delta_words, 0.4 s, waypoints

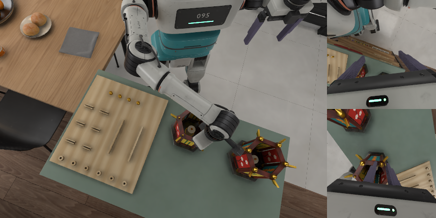R 189 744 130, 0 100 0, -82 0 -57, 34. L 422 589 504, 0 100 0, 99 0 16, 128. Base. Camera 1772, 5 94 33, 100 -5 0

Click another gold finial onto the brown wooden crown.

R left 45 up 30 away 38 ccw 7 open 3 L right 0
